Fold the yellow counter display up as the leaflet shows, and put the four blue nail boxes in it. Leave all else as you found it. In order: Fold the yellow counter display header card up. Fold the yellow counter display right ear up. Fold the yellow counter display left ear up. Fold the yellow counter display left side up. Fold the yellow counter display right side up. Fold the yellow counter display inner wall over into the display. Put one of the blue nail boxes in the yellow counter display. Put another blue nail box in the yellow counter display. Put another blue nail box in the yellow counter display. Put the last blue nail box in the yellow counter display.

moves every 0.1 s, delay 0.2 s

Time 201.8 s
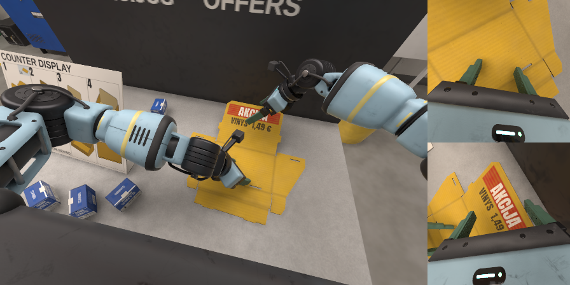C553 R539604362452584527556505583106e599552278 L523623316551581529550499413070e422559311 E512552

R491477476498499501500
R492482472499495500500
R492487468499491498500
R492495465498490497500
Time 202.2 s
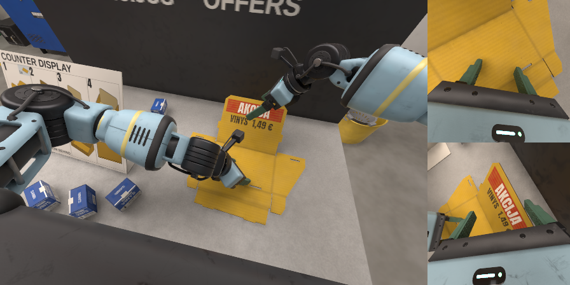C553 R537593353452583527554504584106e606544275 L523623316551581529550499413070e422559312 E512552

R491502463497490497474
R492510465496490498500
R494518469495489498460
R498510482498490499465
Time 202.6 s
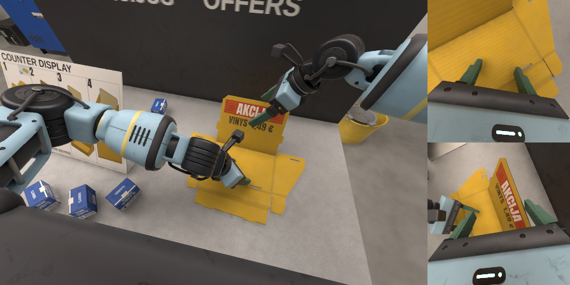C553 R534590339453586522542500591090e611542271 L523623317551581529550500413070e422559312 E512552

R500505488499491500467
R502503498
R503502508500498500480
R503501510
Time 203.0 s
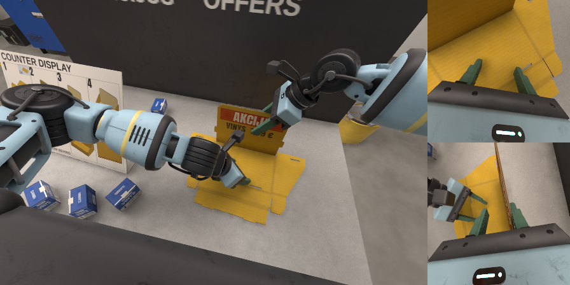C553 R534593334452586515531500595042e613544270 L523623317551581529550500413070e422559312 E512552

R502501506
hold
hold
R500500501500500500473
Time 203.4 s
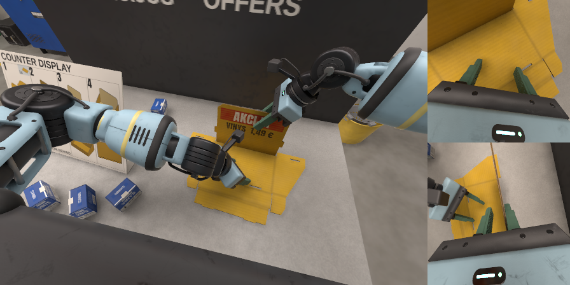C553 R534593337452586515530500595027e611544271 L523623316551581529550500413070e422559312 E512552

hold
hold
hold
hold
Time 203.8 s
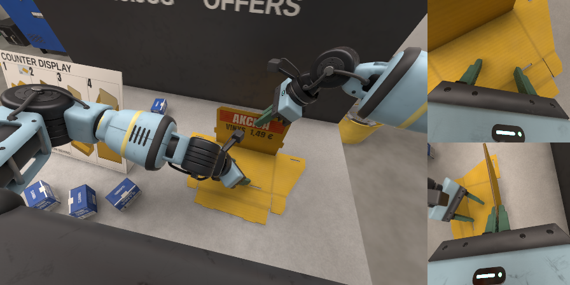C553 R534593337452586515530500595002e611544271 L523623316551581529550500413070e422559312 E512552

hold
L500493500500500501500
L501483499500501501495
L503484497500503501500
R500501500500500500500 L503493493500504501495
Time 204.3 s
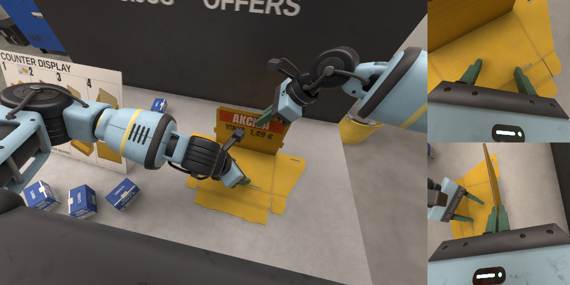C553 R534593336452586515530500595002e611544270 L523619316550582528549500413065e422557312 E512552

L504498492500505500500e504494502
Re500496500 L505500492500505500493
L505500490500506500500
L505499489500507501493
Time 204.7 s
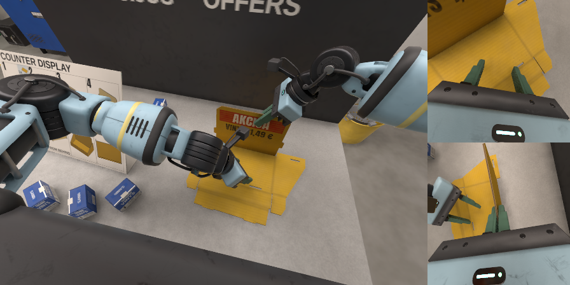C553 R534593337452586515530501595002e611543271 L525618313552582525543500410053e423554313 E512552

L506499487500507501500
L508498487500508500491
L508499485500509500500
L508499484500510501489
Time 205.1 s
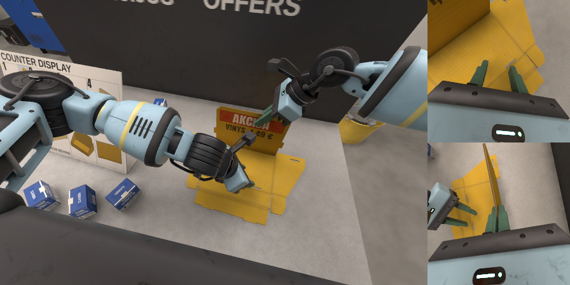C553 R534593337452586515530501595002e611543271 L528617308553582519533501406037e426554313 E512552

L509499483500511501500
L509499482499511501490
L509499482499511501500
L509499482500512501492e513492502
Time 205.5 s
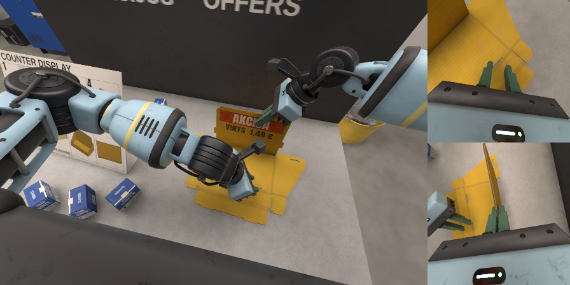C553 R534593337452586515530501595002e611543271 L531617300555583511518501402016e430552314 E512552

L509499481500512501500e514492502
L509498481500511501495e514495501
L511498480500512501500e515494501
L512498477499514501500e517493501
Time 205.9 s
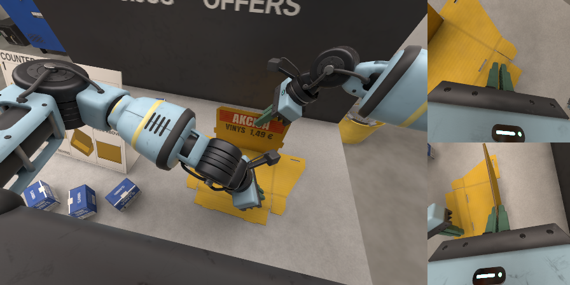C553 R534593337452586515530501595002e611543271 L535616292555584501501501400000e435549314 E512552

L513498473499517501500e521492500
L513498472500518501500e524492499
L510498479500513501500
L505500489500507500500
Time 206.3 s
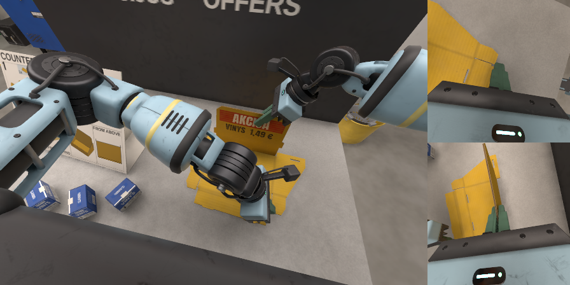C553 R534593337452586515530501595002e611543271 L541615281552585488477501403000e444546314 E512552

L502499496
hold
hold
hold
